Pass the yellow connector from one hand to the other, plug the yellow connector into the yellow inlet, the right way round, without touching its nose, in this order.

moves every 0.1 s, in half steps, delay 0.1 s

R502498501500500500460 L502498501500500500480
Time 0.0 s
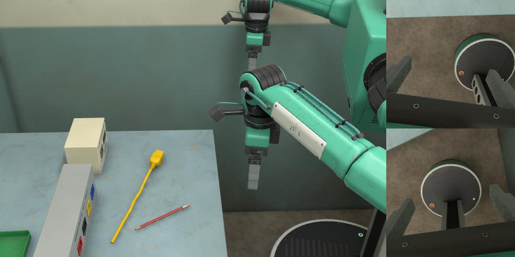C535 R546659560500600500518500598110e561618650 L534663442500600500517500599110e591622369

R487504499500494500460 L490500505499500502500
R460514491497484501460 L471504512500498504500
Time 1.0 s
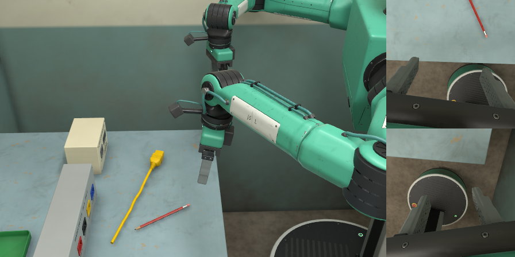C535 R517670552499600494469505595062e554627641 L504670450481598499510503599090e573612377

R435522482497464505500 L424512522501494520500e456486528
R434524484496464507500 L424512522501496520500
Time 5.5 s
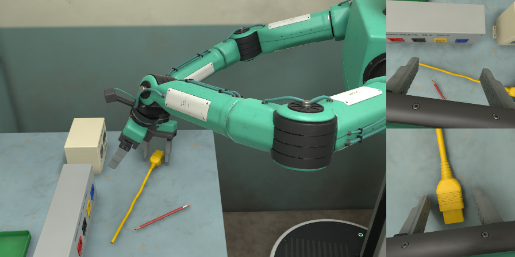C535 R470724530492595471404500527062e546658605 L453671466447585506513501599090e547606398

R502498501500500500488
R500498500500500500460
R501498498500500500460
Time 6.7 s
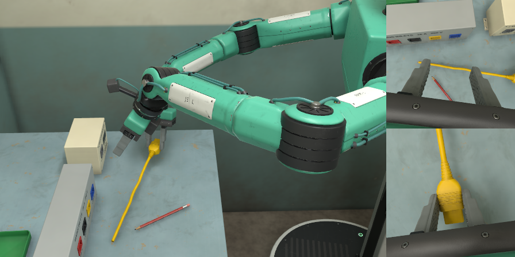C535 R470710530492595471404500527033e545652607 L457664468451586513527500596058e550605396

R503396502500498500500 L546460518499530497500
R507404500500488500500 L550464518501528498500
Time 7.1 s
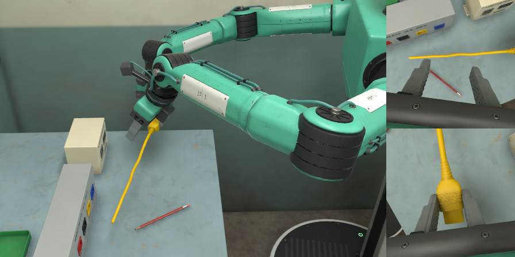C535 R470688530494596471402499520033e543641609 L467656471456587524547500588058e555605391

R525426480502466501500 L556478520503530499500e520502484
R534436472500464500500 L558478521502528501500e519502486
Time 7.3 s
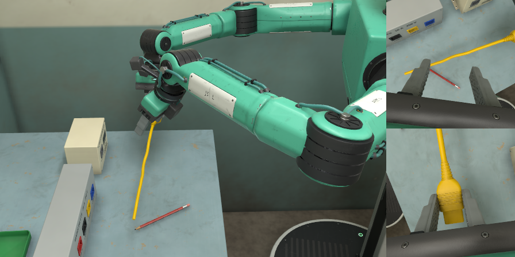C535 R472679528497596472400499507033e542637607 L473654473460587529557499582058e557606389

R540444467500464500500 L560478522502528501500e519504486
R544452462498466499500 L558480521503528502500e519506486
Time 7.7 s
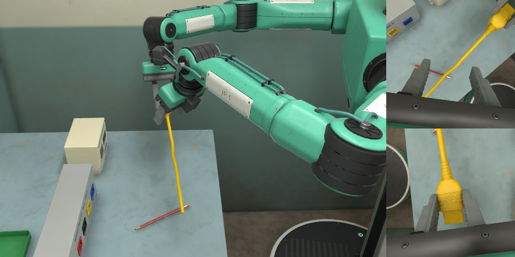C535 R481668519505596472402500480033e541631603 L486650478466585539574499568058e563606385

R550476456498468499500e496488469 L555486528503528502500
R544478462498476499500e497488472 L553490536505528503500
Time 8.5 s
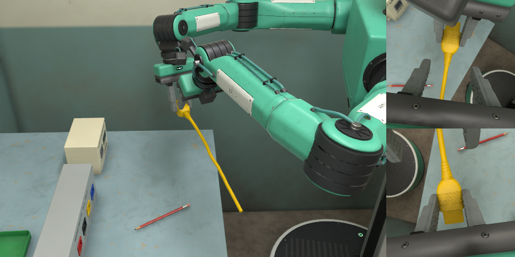C535 R492662508513596473409500458033e540628597 L499652495476582552591500542058e560608386

hold
hold
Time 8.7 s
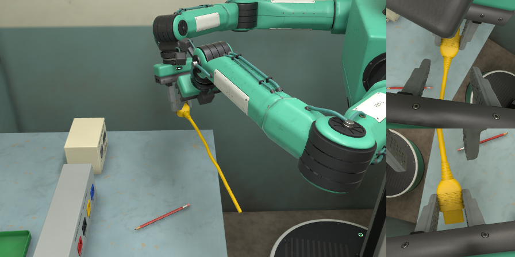C535 R492662508513596473409500458033e540628596 L498653496476582552591500542058e558608388

hold
L494516513e486498510
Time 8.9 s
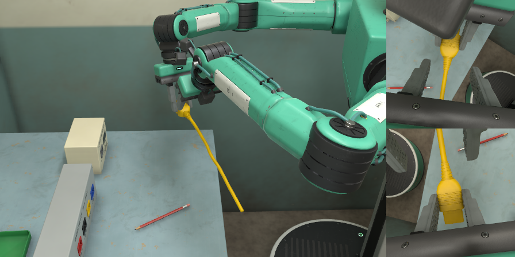C535 R492662508512596473409500458033e540628596 L498653496476582552591500542058e558608388

L486536522e476500518
L484544525503500499500e474502522
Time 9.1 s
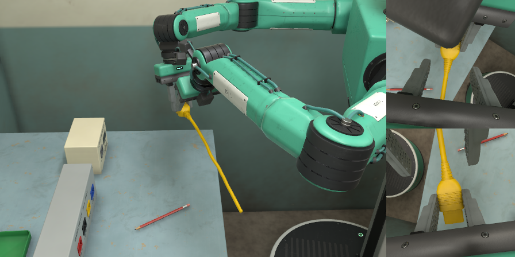C535 R492662508512596473409500458033e540627597 L497656498476582552591500542058e557607388

L487542525e474506522
L492532523e476508518
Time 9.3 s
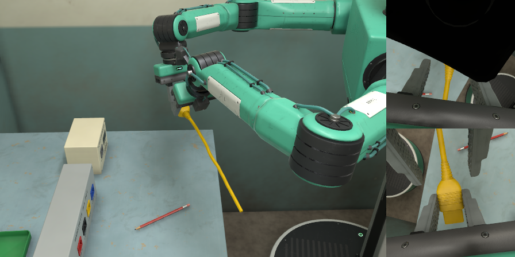C535 R492662508513596473409500458033e540628597 L495661500477582553591499542058e555607391

L495524518500498500500e479512515
L497516515e482510513
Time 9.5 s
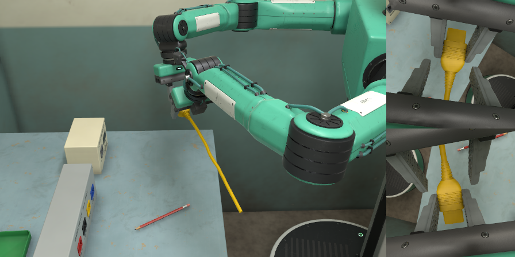C535 R492662508513596473409500458033e540628596 L494665503476582553591499542058e552608393

L498514511e488500511
L500508507e493500507
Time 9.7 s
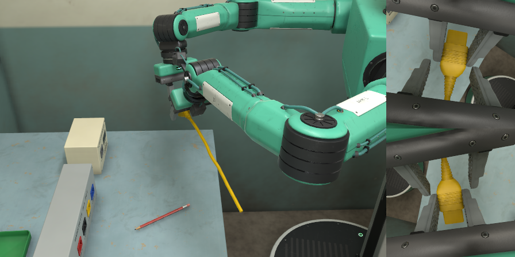C535 R492662508512596473409500458033e540627597 L493666504476582553590499543058e550609394

hold
hold
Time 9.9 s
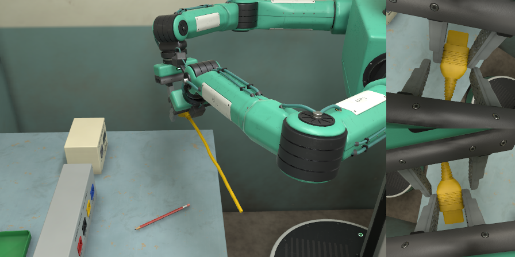C535 R492662508513596473409500458033e540628597 L493667504476582553590499543058e550609395

hold
L503498502500500500492
L503500502500500500460
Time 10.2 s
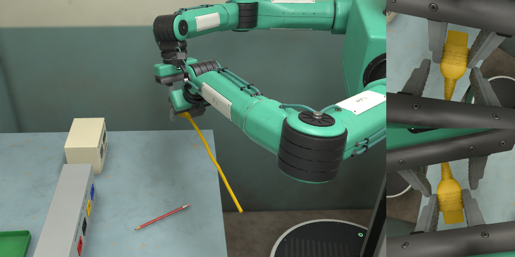C535 R492662508512596473409500458033e540628596 L493667504476582553590499543058e550609395

L504500500500500500460
L503498499500500500466
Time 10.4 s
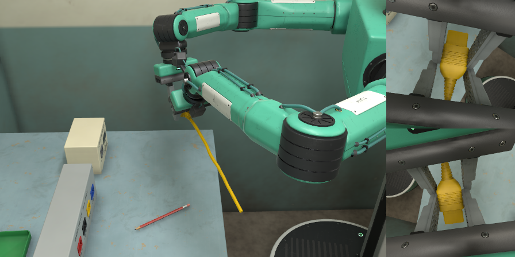C535 R492662508512596473409500458033e540628597 L493667504476582553591499543034e550609395

hold
L502498501
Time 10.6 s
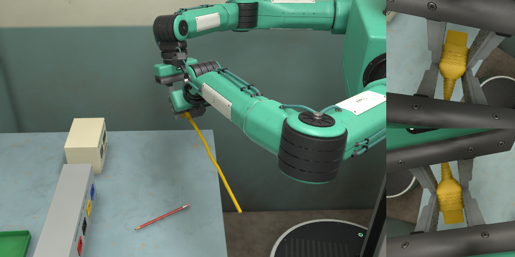C535 R492662508512596473409500458033e540628596 L493667504476582553591499542033e550609394

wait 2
R503498502499498502537
hold
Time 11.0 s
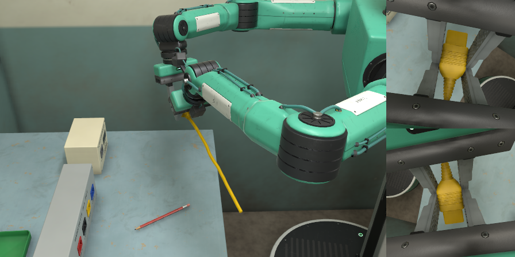C535 R492662508512596473409500458033e540628596 L493667504476582553590499543033e550609394

hold
hold
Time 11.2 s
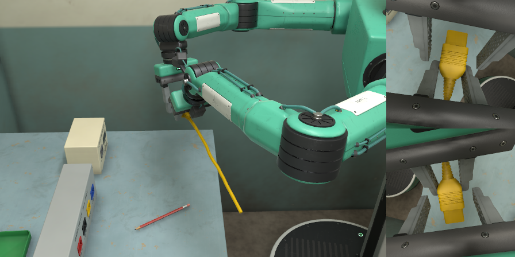C535 R492662508512596473409499458070e540628597 L493668504476581553590499543033e550609394

hold
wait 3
R501484506
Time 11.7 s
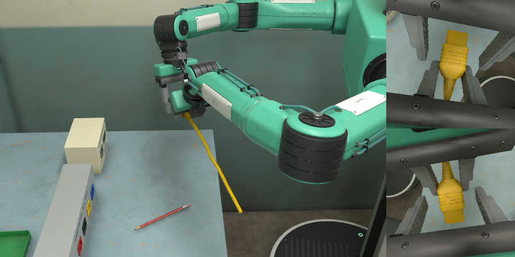C535 R492662508512596473409499457070e540628597 L493668504476581553590499543033e550609394

R499458513
R497438527
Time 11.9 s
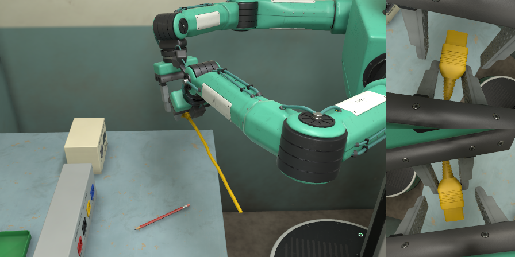C535 R492660509512596473410499457070e540627597 L493668504476581553590499543033e550609394

R497428541
R503436559e507470538
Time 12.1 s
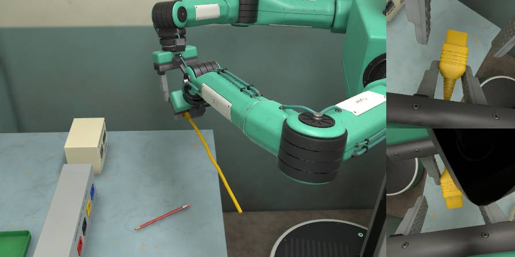C535 R491653512512596473409499458070e540624598 L493668504476581553591499543033e550609394

R511454579e509478560
R515470588 L495500492498494499500
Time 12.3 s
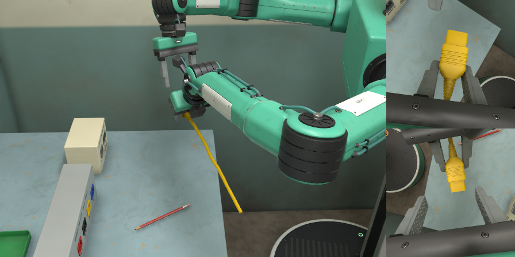C535 R492646519512596473409499458070e541620602 L493668504476581553591499542033e550609394

R516474586 L480504475497484498500
R515480574501500498500 L470506462495476497500
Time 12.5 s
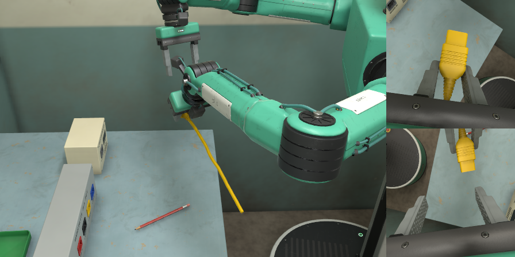C535 R493643529512596473409499458070e542619611 L492668503475582551589498546033e550609394

R512484555 L466506457493468496500
R509488534 L466506457493464496500
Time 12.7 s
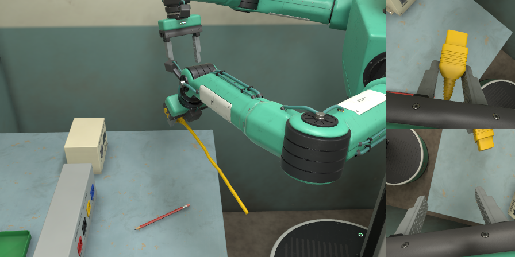C535 R494641536512596473409499458070e544619618 L488669498471583547584498555033e551609393

R506494516 L468506461495464497500
L470504462495464497500
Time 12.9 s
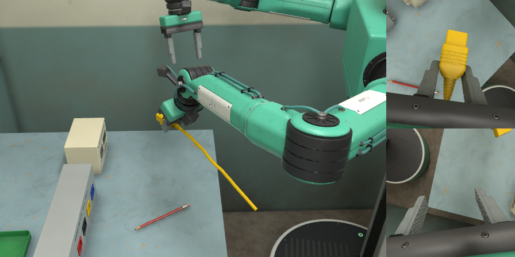C535 R495640539512596473409500458070e545620621 L484670493467585541575498566033e551608393

L468504461496464500500
L468504461496464500500
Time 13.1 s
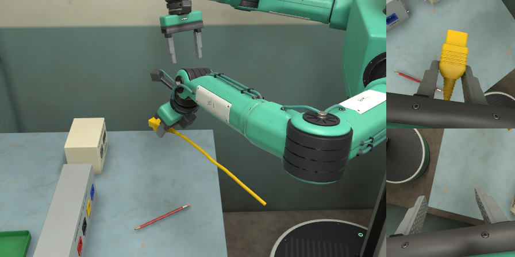C535 R495641539512596473409500458070e545620621 L480671489462586535565498576033e552608393

L469504459497464501500e496494507
L469504459498464503500e495494508
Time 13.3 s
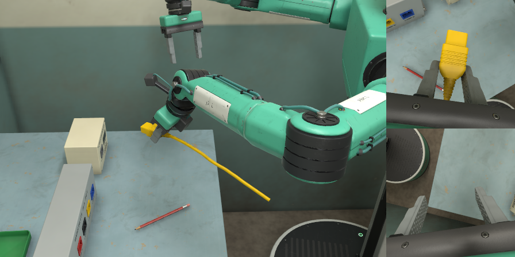C535 R495641539512596473409500458070e545620621 L476672484458586528554499584033e552608393

L468504461498464503500e493496507
L468506461498464503500
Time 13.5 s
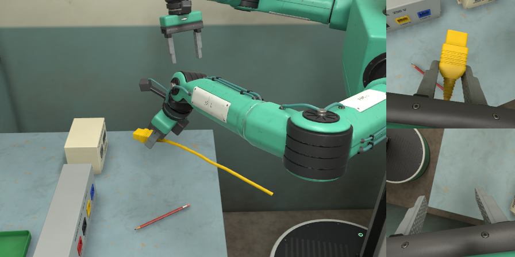C535 R495641539512596473409500458070e545620621 L473672479453586521542500591033e552607393

L470508462500464504500
L470512462501464506500
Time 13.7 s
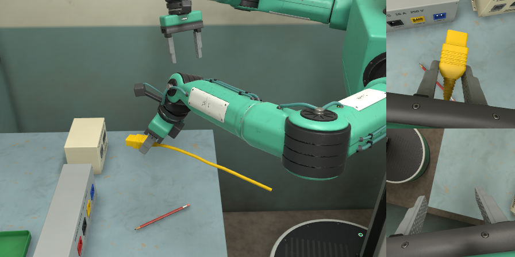C535 R495641539512596473409500458070e545620621 L469673475450585514529501596033e551607394

L472518463500464507500
L471532464500466507500
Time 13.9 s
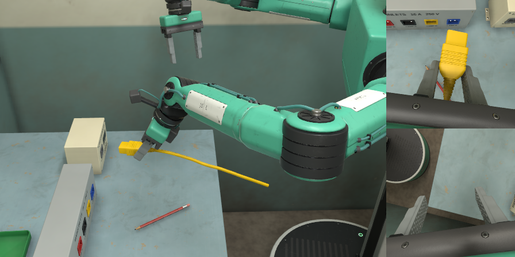C535 R495641539512596473409500458070e545620621 L465675470446584508515501599033e551608394

L469552463501474506500
L472574470501482506500e479528515
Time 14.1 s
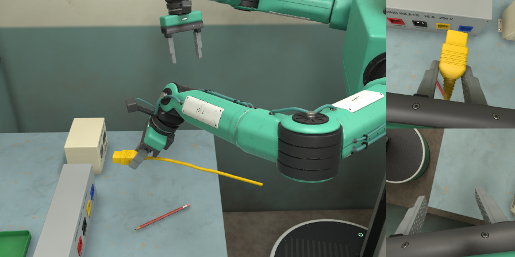C535 R495641539512596473409500458070e545620621 L461680466444583501503501600033e549610395

L482588484e475530520
L487598494e475536520
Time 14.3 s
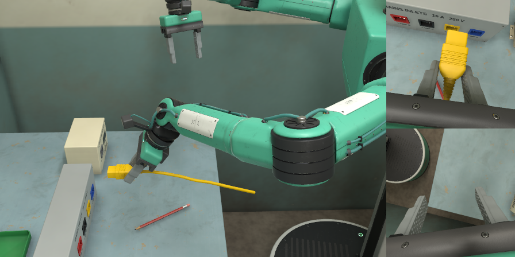C535 R495641539512596473409500458070e545619621 L458689463443582498497500600033e547613396

L488598500e473542523
Re501496498 L483590501500500500500e471540527
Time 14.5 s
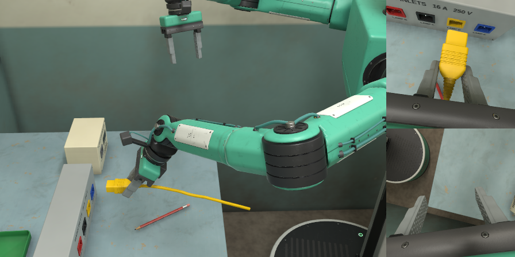C535 R495641539512596473409500458070e545620621 L457701462442582498498500600033e545617398

L475574503e471538531
L468552501e473530530
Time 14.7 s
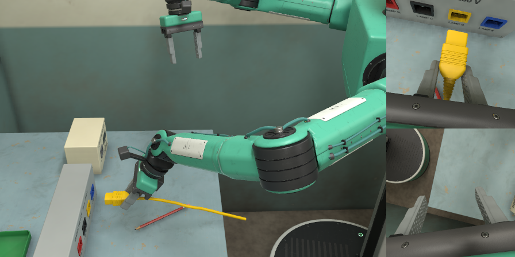C535 R495641539512596473409500458070e545619621 L454711462443582498497500600033e542621401

L468526501e477516528
L473510502
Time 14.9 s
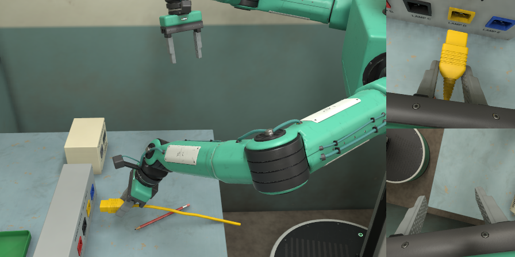C535 R495641539512596473409500458070e545619621 L450716462443582498497500600033e539624404

L475502503
L482500503
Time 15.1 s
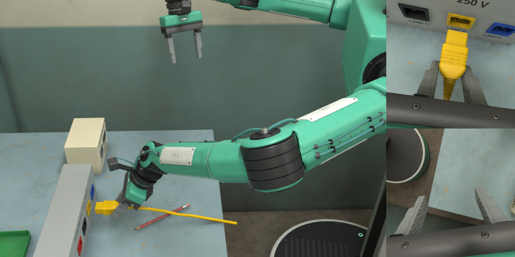C535 R495641539512596473409500458070e545619621 L447717462443582498498500600033e537625406

L494498501
hold
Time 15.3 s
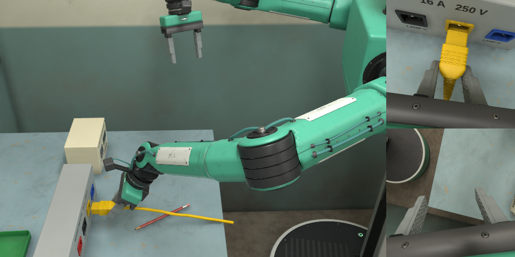C535 R495641539512596473409500458070e545619621 L445717462443582498498500600033e536626408

hold
hold
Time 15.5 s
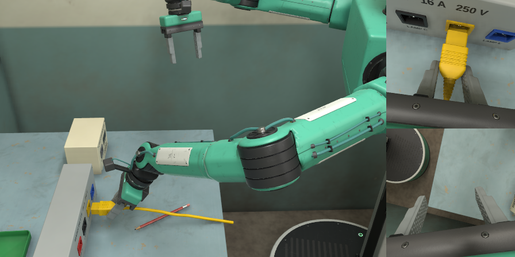C535 R495641539512596473409500458070e545619621 L445717462443582498498500600033e536626408

L499496502
L495498504
L492498505
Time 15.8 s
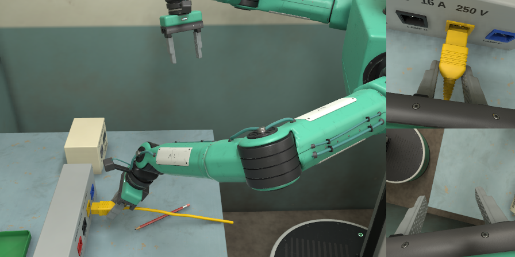C535 R495641539512596473409500458070e545619621 L445717462443582498498500600033e536626408

L492498502
L494498501
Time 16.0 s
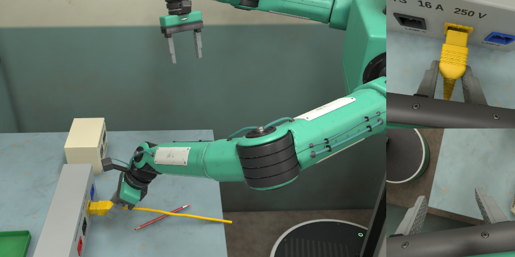C535 R495641539512596473409500458070e545619621 L444717462443582498498500600033e536626409

L494496501
L492496502
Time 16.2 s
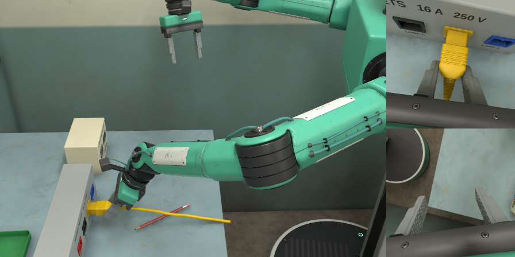C535 R495641539512596473409500458070e545619621 L443718462443582498498500600033e535626409

L492496502
L492496502
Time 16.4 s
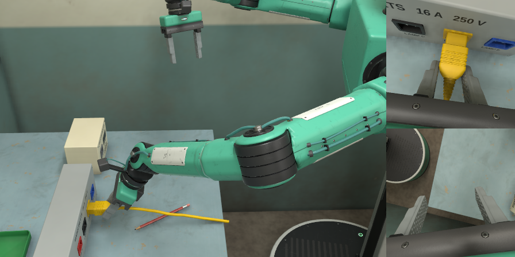C535 R495641539512596473409500458070e545619621 L442718462443582498498500600033e535626410

L487496501
L486496500
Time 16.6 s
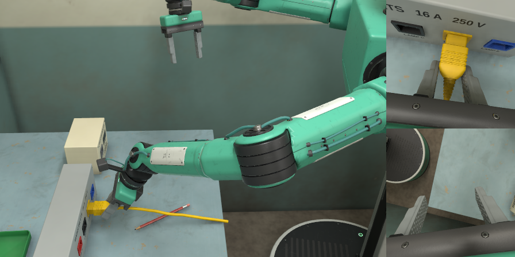C535 R495640539512596473409500458070e545619621 L441718462443582498498500600033e535627410

L483496501
L487496501
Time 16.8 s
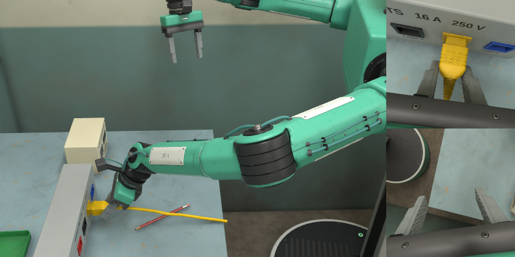C535 R495640539512596473409500458070e545619621 L440718462443582499498500600033e534627411

hold
hold
L487496501
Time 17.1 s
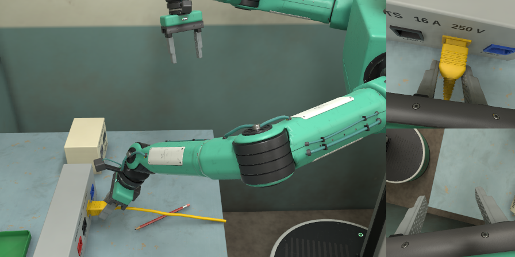C535 R495640539512596473409500458070e545619621 L440718462443582498498500600033e534627411

L483496501
L480496501
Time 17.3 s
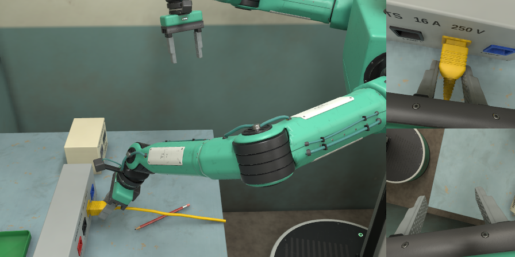C535 R496640539512596473409500458070e545619621 L439718462443582498497500600033e534627412

L476496501
L474494500501500503500
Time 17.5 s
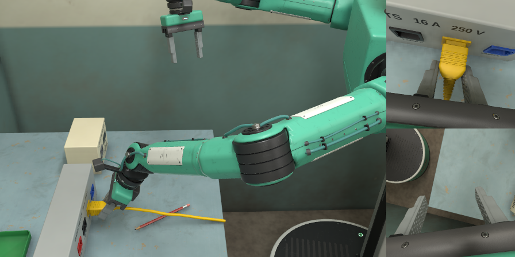C535 R496640539512596473409500458070e545619621 L439718462444583498497500600033e534627412

L471494500
L471494500
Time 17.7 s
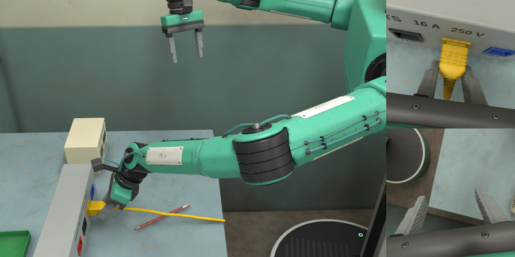C535 R496640539512596473409500458070e545619621 L439718462444583498497500600033e533628413

L474494500
hold
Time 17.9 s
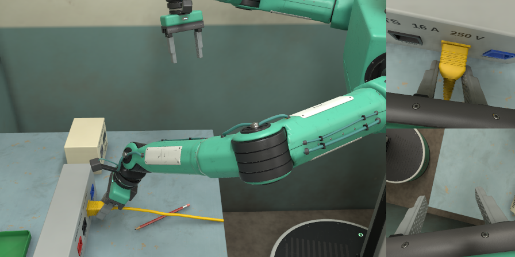C535 R496640539512596473409500458070e545619621 L438718462444583498497500600033e533628413

hold
hold
L484494499
